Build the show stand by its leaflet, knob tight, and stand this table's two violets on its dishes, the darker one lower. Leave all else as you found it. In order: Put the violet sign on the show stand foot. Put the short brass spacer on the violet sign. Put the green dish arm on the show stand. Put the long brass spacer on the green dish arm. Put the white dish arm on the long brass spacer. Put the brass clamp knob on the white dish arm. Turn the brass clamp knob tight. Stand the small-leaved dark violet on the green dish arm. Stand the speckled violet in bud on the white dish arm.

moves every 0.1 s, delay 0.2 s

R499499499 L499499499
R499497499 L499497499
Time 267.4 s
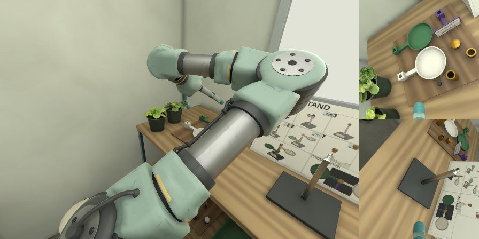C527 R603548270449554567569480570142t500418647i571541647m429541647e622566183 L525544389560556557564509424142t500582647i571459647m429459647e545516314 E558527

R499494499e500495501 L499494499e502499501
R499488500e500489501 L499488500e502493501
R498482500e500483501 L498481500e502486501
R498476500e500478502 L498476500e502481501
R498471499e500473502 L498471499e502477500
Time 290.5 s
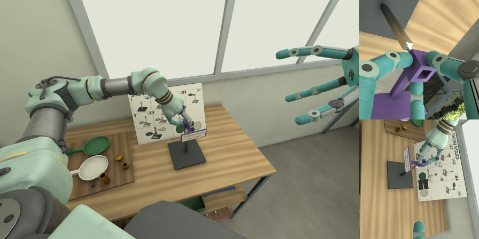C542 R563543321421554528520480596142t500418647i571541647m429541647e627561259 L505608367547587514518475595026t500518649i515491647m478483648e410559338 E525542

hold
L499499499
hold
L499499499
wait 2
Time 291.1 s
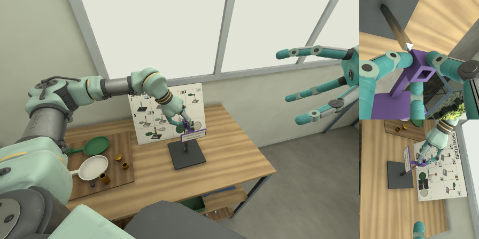C542 R563543321421554528520480596142t500418647i571541647m429541647e627561259 L505609368547587514518475595026t500518649i515491647m478483648e410559338 E525542

L501504499499500501500
L502510498498500502500
L502515498
L501517498498500501500
L501517499e505507502
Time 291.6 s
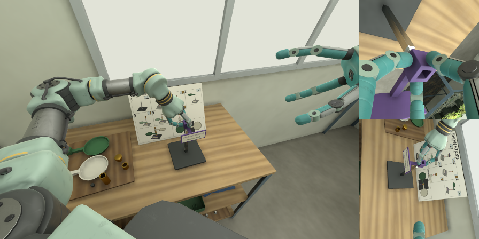C542 R563543321421554528520480596142t500418647i571541647m429541647e627561259 L505612368545588512519477595026t500518649i515491647m478483648e411560338 E525542

L500516499e505504502
L500511498e503505501
Le503504501
hold
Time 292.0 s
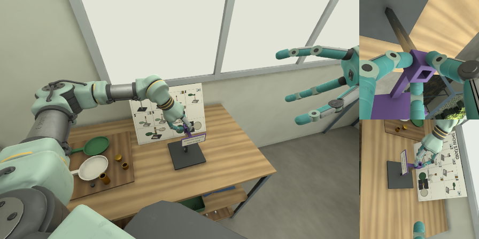C542 R563543321421554528520480596142t500418647i571541647m429541647e627561259 L506618367545588511519478596026t500518649i515491647m478483649e412562338 E525542

L500498499
hold
hold
L500510499
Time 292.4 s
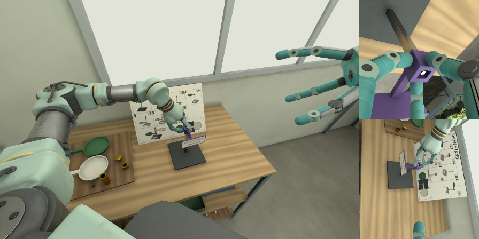C542 R563543321420554528520480596142t500418647i571541647m429541647e627561259 L506618367545588512519478596026t500518649i515491647m478483649e412563338 E525542

L500524499
L500538499
L500546499
L499549499
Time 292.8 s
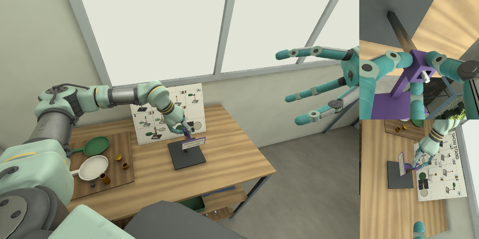C542 R563543321421554528520480596142t500418647i571541647m429541647e627561259 L506625368545588511519478596026t500518649i515491647m478483649e412566338 E525542

L499551499
L499551499
L500550499e510524499
L500543499
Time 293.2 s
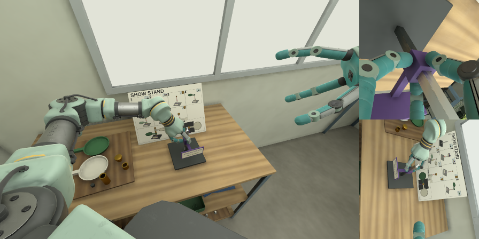C542 R563543321421554528520480596142t500418647i571541647m429541647e627561259 L506643368545588511519478596026t500517649i515491647m478483649e414575337 E525542

L500533499
L500523499
L499516498
L499509499
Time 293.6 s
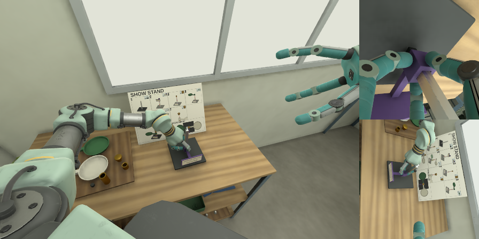C542 R563543321420554527520480596142t500418647i571541647m429541647e627561259 L506656368545588511519478596026t500517649i515491647m478483649e416581337 E525542

hold
L500500499
hold
hold
L500499499t500496499m504505499
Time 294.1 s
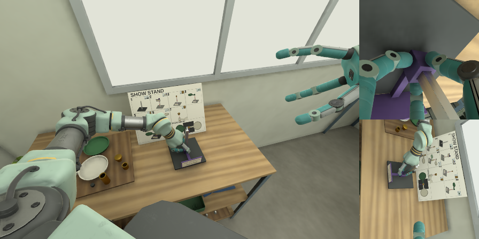C542 R563543321420554528520480596142t500418647i571541647m429541647e627561259 L506658368545588512519478596026t500517649i515491647m478483649e417582337 E525542

L499497498t500501500m500500501
L494490497t500502500i501499500m499499500
L488481496t500503499i503498500m498499499
L481469494t500503499i504498500m497499499
L474461491t500510499i507496500m494498499
L465461488501502502500t500514499i513493500m489497499
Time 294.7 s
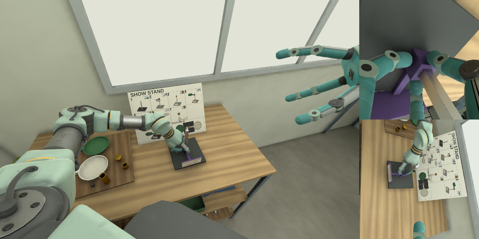C542 R563543321420554527520480596142t500418647i571541647m429541647e627561259 L502653367545588512519478596032t500521648i517489646m475481648e413579335 E525542

L455466485500504503500t500511499i510495500m493500499
L445475482500506506500t500505499i506497500m499502499
L437484479500508507500m504504499
L433489477500509508500t500499499
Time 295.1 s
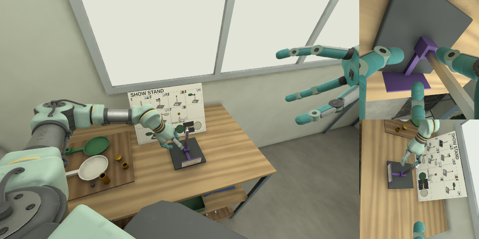C542 R563543321420554528520480596142t500418647i571541647m429541647e627561259 L491643363544589511522477595054t500534647i528484647m467480648e400571330 E525542

L432491476499510508500
L431491476499510509500
L432491476499510509500
L432492476499510509500
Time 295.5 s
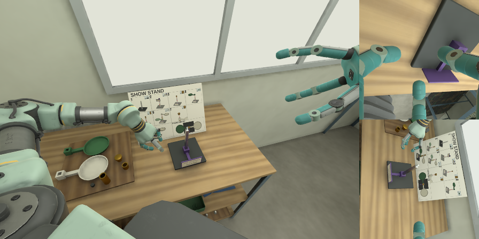C542 R563543321420554527520480596142t500418647i571541647m429541647e627561259 L467639356536593507534480592051t500533646i528484647m471483647e385564318 E525542

L433493476498510508500
L438500478498510507500
L447508481498508506500
L466518487499505504500
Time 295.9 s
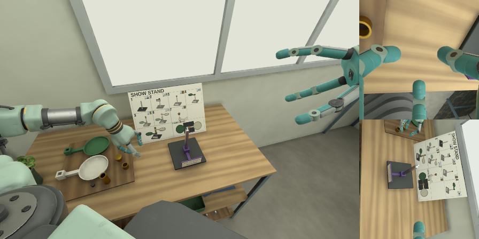C542 R563543321420554528520480596142t500418647i571541647m429541647e627561259 L444637349527596502546485588050t500533646i528484647m471483647e374558303 E525542

L484522493
L496517497500501501500
hold
L500502499
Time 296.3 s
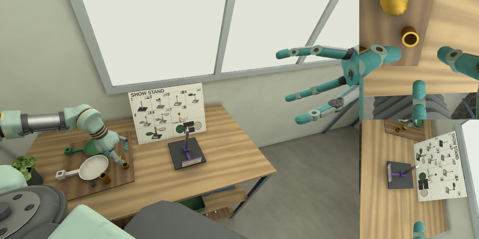C542 R564543322421554527520480596142t500418647i571541647m429541647e628561259 L432644345523597499552488585050t500533646i528484647m471483647e372558300 E525542

hold
hold
hold
L501510499t500499500i498501499m502501499
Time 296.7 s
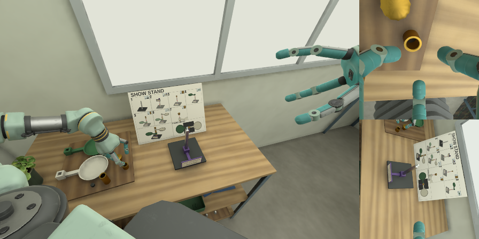C542 R563543321421554527520480596142t500418647i571541647m429541647e627561259 L432645345523597499552488585050t500533646i528484647m471483647e372558300 E525542

L502522499t500494498i491505497m509505497
L502530498t500499500i498501500m502501500
L502530498t500494499i492505498m508505498
L500527499t500500501i502499501m498499501
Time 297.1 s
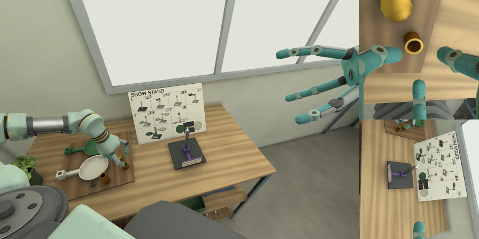C542 R563543322421554528520480596142t500418647i571541647m429541647e627561259 L432649345523597499552488585041t500530645i524486645m476486645e373560303 E525542

L501523499t500497499i496502499m504503499
L500515498t500502501i504498502m496498502
hold
Lm497498501
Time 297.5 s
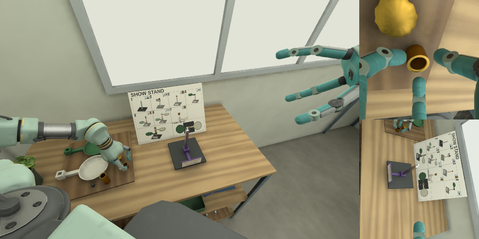C542 R563543321421554527520480596142t500418647i571541647m429541647e627561259 L432659345523597499552488585036t500527645i522487645m478487645e375562305 E525542

hold
hold
Lt500495500i495502500m504502500
L500498499500499500500
Lt500495500i495503500m504502500
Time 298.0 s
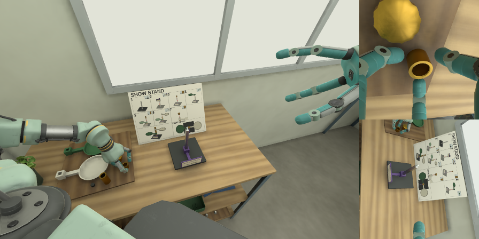C542 R563543321421554528520480596142t500418647i571541647m429541647e627561259 L432660344523597499552488585041t500528646i524486647m475486647e376563306 E525542

Lt500495500i495503500m504503500
Lt500496500i495503500m504503500
Lt500495500i495503500m504502500
Lt500501500i498502500m505502500
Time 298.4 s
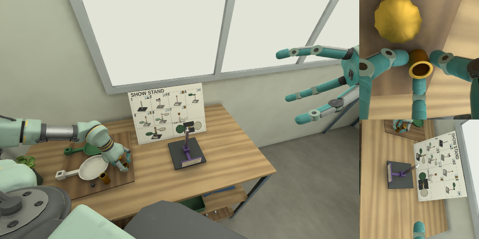C542 R563543321421554527520480596142t500418647i571541647m429541647e627561259 L432660345523597500551488585027t500521647i518490647m481489647e375563306 E525542

Lt500497499i496503498m504502498
Lt500493497i490506495m509505496
L501497499t500488495i486508492m513508493
L501486499i486508492
L503472499
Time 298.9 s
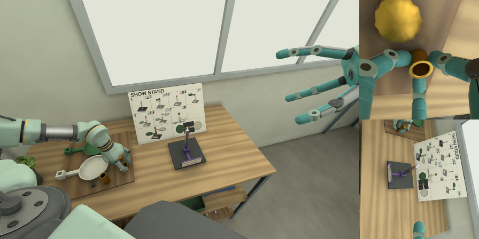C542 R563543321421554528520480596142t500418647i571541647m429541647e627561259 L432660345523597500551488585025t500521646i517491647m482490647e375563306 E525542

L511455502500499501500m513507493
L522444504500496501500
L539443510500492501500
L554448514500489500500e519500530
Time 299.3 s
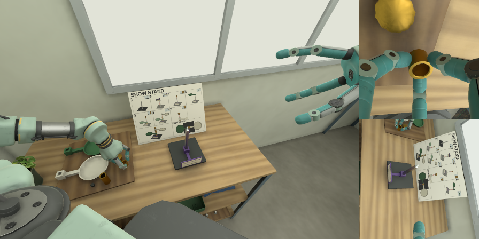C542 R563543321421554527520480596142t500418647i571541647m429541647e628561259 L434650345523597500551488586023t500520646i516491646m482490646e374560303 E525542

L564454517500487500500e532502544
L568457518500485500500
L568458519500485501500
L568458518500485500500
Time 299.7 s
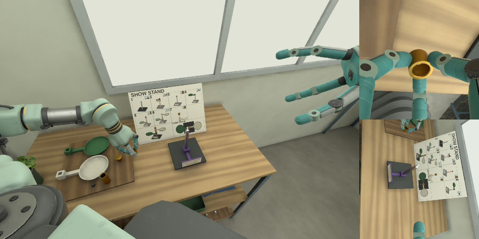C542 R563543322421554528520480596142t500418647i571541647m429541647e627561259 L455632351522597503537489592023t500520646i516491646m482490646e382560315 E525542

L568458518500485500500
L568458517501485499500
L569458518501485499500
L569459518501485499500
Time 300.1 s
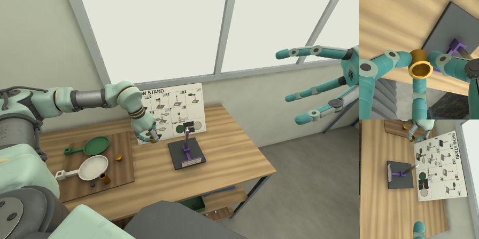C542 R563543321421554527520480596142t500418647i571541647m429541647e627561259 L475619357521598506522489597023t500520646i516491646m482490646e399558331 E525542

L568463518500485499500
L564472516500486499500e564484526
L546492511501490499500e547493517
L525511505e527505509
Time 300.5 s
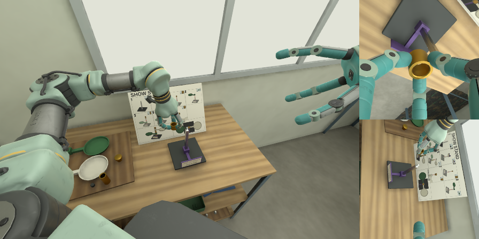C542 R563543321421554528520480596142t500418647i571541647m429541647e627561259 L501605365520597511502489599023t500520646i516491646m482490646e421553342 E525542

L507515501501498500500e511511504
Le505508501
L498502499
hold
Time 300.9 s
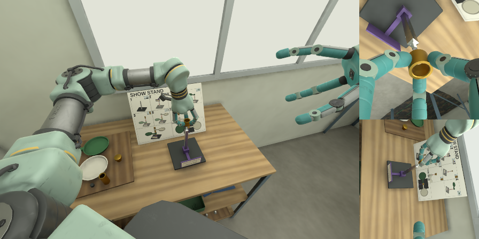C542 R563543321420554528520480596142t500418647i571541647m429541647e627561259 L508609366520597512497488599023t500520646i516491646m482490646e427555344 E525542

hold
hold
L501505499499500503500
L501512499499499505500
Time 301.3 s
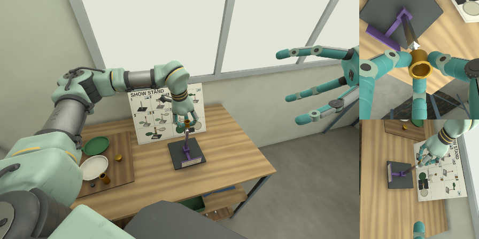C542 R563543321421554528520480596142t500418647i571541647m429541647e627561259 L508609366520597513497488599023t500520646i516491646m482490646e427555344 E525542

L502517499
L501518499
L500518499500500501500
L499518499
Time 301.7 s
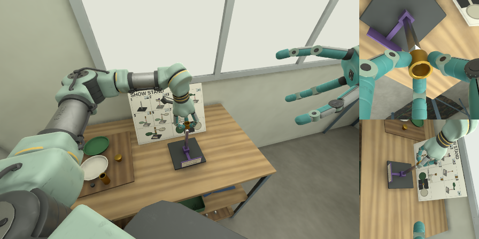C542 R563543321420554528520480596142t500418647i571541647m429541647e627561259 L508613366515598512497489599023t500520646i516491646m482490646e430556345 E525542

L499519498
L499520499502500498500
L499522498504500493500
L498524498507500487500i488508493m512508494
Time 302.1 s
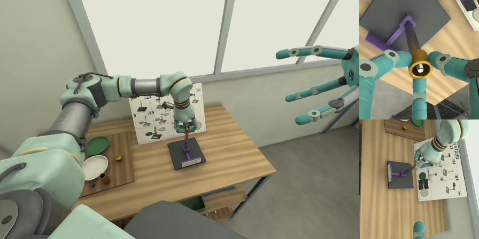C542 R563543321420554528520480596142t500418647i571541647m429541647e627561259 L508620366515598512497489599023t500520646i516491646m482490646e430561345 E525542

L496525497509500483500
L496525497511501481500
L496525497511501481500
L497527497510500482500
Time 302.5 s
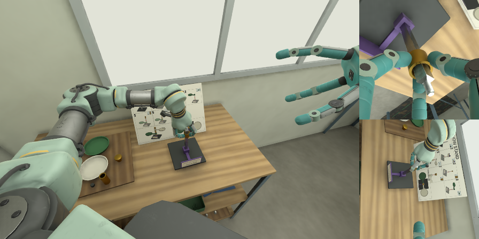C542 R563543321420554528520480596142t500418647i571541647m429541647e627561259 L508629366529594519495481598024t500520646i516491646m482491646e420570341 E525542

L498530498507500486500i490507496m514506493
L499535498504500492500
L500537499
L500536499
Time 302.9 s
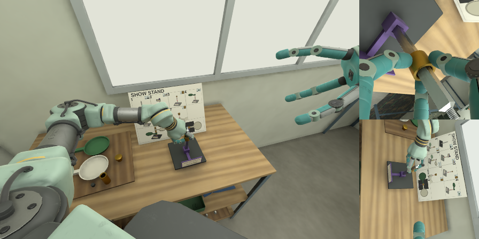C542 R563543322421554528520480596142t500418647i571541647m429541647e627561260 L508639367547583529490472596025t500521647i516491645m480492647e412580335 E525542

L500531499t500488495m516505493e505515497
L501527499e506513498
L501522499e505511498
L500518499e505509499
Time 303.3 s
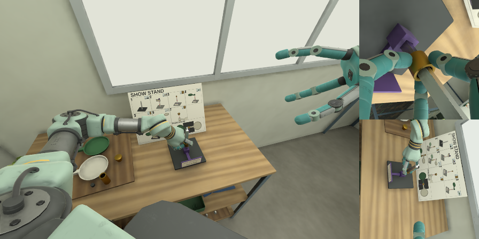C542 R563543321421554528520480596142t500418647i571541647m429541647e627561259 L507649366547583529490472595025t500521647i516491645m480492647e412585333 E525542

L500513499i491507497
hold
L501506499500500500500i492506498m517504493
hold
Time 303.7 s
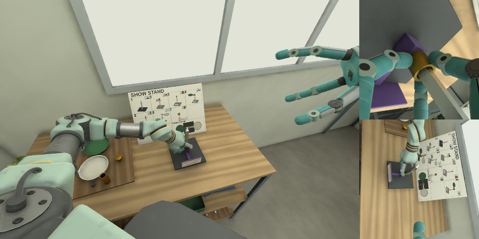C542 R563543321421554528520480596142t500418647i571541647m429541647e627561260 L507653367548583530490471595025t500521647i515491644m480492647e413587333 E525542

hold
L501503499t500494497i496503499m509502496
L500499498t500501500i499500500m500501500
L496494496t500501500i501499500m499500500
L490487493t500502500i503498500m498499500
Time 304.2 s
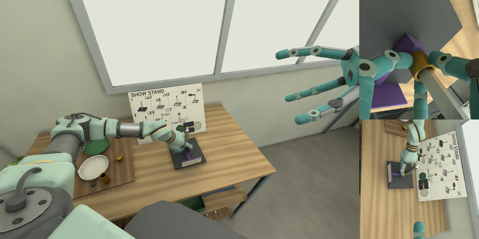C542 R563543322421554528520480596142t500418647i571541647m429541647e627561260 L507653367548583529491472595025t500522647i515491644m480491647e413587333 E525542

L483475489t500503499i503498500m497498499
L479465485t500505499i506497501m496497499
L479464485t500504500i506497502m497496500
L483470488i505497501
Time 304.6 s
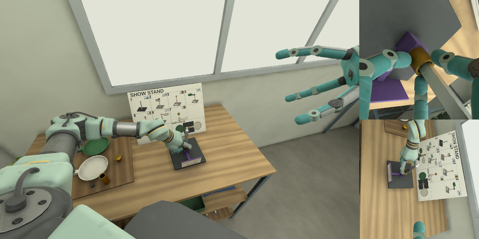C542 R563543321420554527520480596142t500418647i571541647m429541647e627561259 L502646363548583530490472595034t500527646i519489645m476489646e407583331 E525542

L490482492i504498501m500498500
hold
hold
L500498499
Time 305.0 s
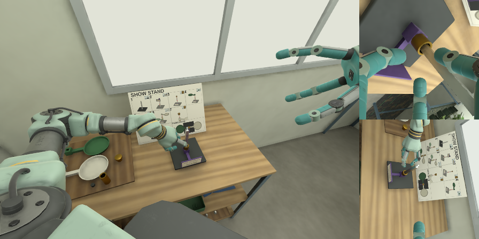C542 R563543321421554528520480596142t500418647i571541647m429541647e627561259 L498639361548583530490471595041t500529647i524486646m474486647e402579330 E525542

hold
hold
hold
L488498500503503506500t500504500i504497500m497497500
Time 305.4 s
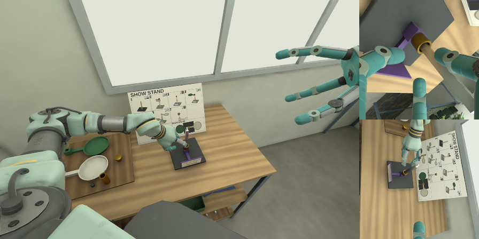C542 R563543321420554527520480596142t500418647i571541647m429541647e627561259 L498638360548583529490472595042t500529647i525486646m475486647e402578329 E525542

L474498502507508513500t500513500i511493500m489493500
L454497505512514522500t500520500i518489500m483490500
L438497507515519529500t500524500i522487500m478488500e482473493
L427496508514523533500t500525500i523487500m477487500
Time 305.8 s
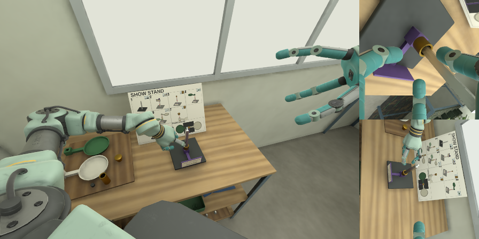C542 R563543321420554528520480596142t500418647i571541647m429541647e627561259 L493638361542585531498467594058t500538647i531482646m468482647e399575328 E525542

L423496508512525534500t500526500i524487500m476486500
L422496508508526533500t500524499i522488499m478487499
L422497509505527532500t500514499i514492499m486492499
L421497510502528530500t500507499
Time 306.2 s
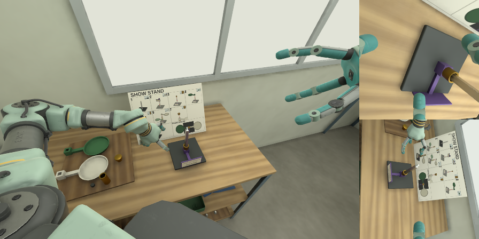C542 R563543321420554528520480596142t500418647i571541647m429541647e627561259 L464637365515591538542459581133t500575647i564463647m436463647e390566323 E525542

L421497510499529528500t500502500
L421496510494530524500
L420496510490530519500
L420496511487531514500
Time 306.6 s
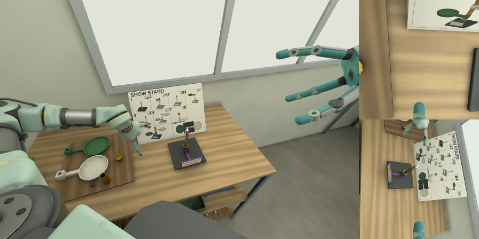C542 R563543321420554528520480596142t500418647i571541647m429541647e627561259 L440637369498593537574476563142t500582646i571460646m429459646e381561313 E525542

L421496511485532510500
L424496511484531506500
L427496511483530503500
L431500510483529500500
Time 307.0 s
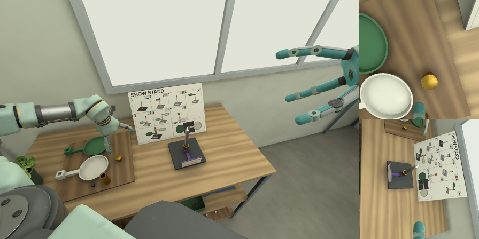C542 R563543321421554528520480596142t500418647i571541647m429541647e628561259 L412637373494597524594498534142t500582646i571460646m429459647e375558304 E525542

L434506510483529498500
L449514507487523497500
L470522504
L488521501497506500500
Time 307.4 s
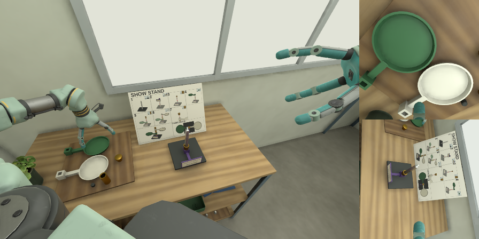C542 R564543321421554528520480596142t500418647i571541647m429541647e628561259 L389638376499600504600501500142t500582646i571460646m429459647e377559308 E525542

L497513499
L500504498
L500499498501500500500
hold
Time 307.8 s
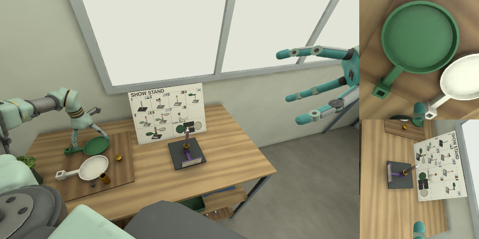C542 R564543321421554527520480596142t500418647i571541647m429541647e628561259 L383645377500600500600500492142t500582646i571460646m429459647e379561310 E525542

hold
L501507499e504500506
L502516499
L503525499
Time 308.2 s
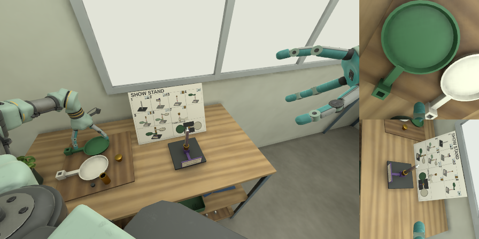C542 R564543321421554528520480596142t500418647i571541647m429541647e628561259 L383645377500600500600500492142t500582646i571460646m429459647e379561310 E525542

L502529498500499500500
L501528498
L501524498
L501520498
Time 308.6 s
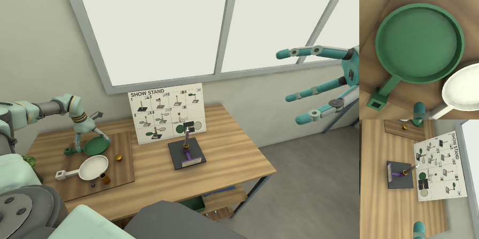C542 R564543321421554527520480596142t500418647i571541647m429541647e628561259 L384654377500600500600500493142t500582646i571460646m429459647e381563313 E525542

L501517498
L500510498
L500504498
hold
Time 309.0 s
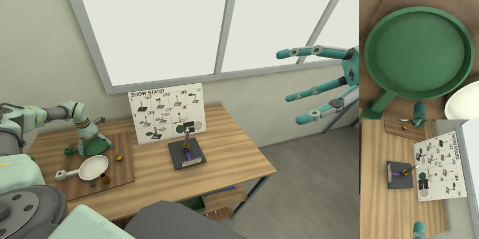C542 R563543321421554527520480596142t500418647i571541647m429541647e628561259 L384662377500600500600500493142t500582646i571460646m429459647e383566315 E525542

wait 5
L501497498
hold
hold
L501498499
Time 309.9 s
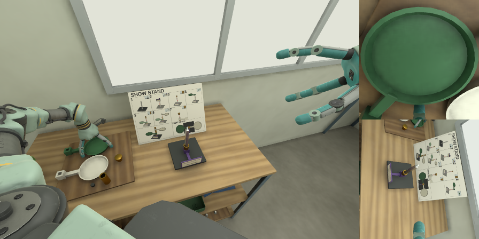C542 R564543321421554527520480596142t500418647i571541647m429541647e628561259 L384662377500600500600500493142t500582646i571460646m429459647e383566315 E525542

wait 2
Lt500494500i495503500m505502500
L501498498500499500500
Lt500495500i495502500m504502500
Lt500497500i495502500m504502500
Lt500497500i495503500m504502500
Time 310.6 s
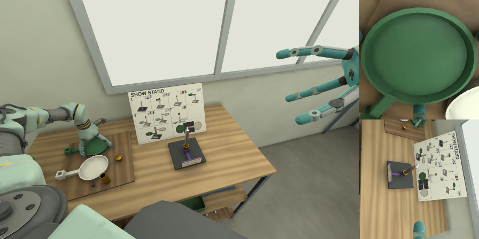C542 R564543321421554527520480596142t500418647i571541647m429541647e628561259 L384662377501600500600500493136t500576647i566462646m434462647e383566315 E525542

Li496503500m504502500
Lt500497500i500501500m499500500
Lt500496502i492504502m507504502
Lt500484503i477513502m523513503
L500496499t500472502i462521499m538522500
